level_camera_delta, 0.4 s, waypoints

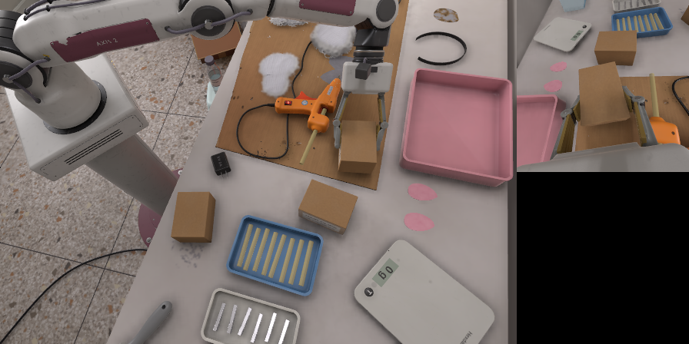R 153 658 372, -10 72 -69, -99 0 14, 77. Camera 721, -12 90 42, 99 13 0

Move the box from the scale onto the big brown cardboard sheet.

R501523500500500500496
